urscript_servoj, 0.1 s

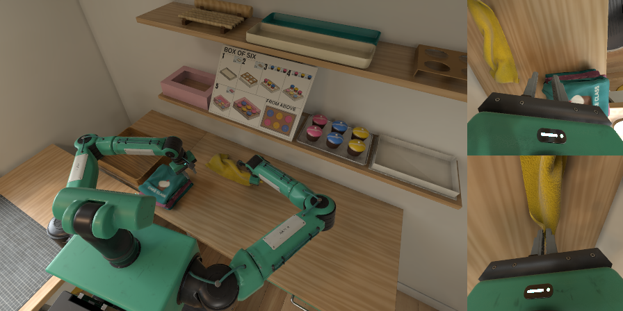R joints 91 38 -108 93 73 -66 -29, 683 -212 67, 29 -4 -96, 96 2 29, 5. L joints 86 39 -83 117 83 -83 -46, 525 89 187, 14 -19 -97, -81 54 -22, 30. Torso joints 680. Base. Camera -48 -336 1091, 63 22 -75, 34 -94 0
servoj([1.5921, 0.6577, -1.8873, 1.6202, 1.2762, -1.1461, -0.5148]) # right
rq_move(242) # right
servoj([1.4958, 0.6781, -1.4478, 2.0403, 1.4544, -1.4473, -0.8077]) # left
rq_move(186) # left
set_torso([0.680])
set_base([0.000, 0.000, 0.0000])

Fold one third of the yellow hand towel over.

servoj([1.5927, 0.6561, -1.8877, 1.6205, 1.2753, -1.1480, -0.5123]) # right
rq_move(239) # right
servoj([1.4960, 0.6797, -1.4480, 2.0422, 1.4530, -1.4472, -0.8074]) # left
set_base([0.004, -0.007, -0.0872])
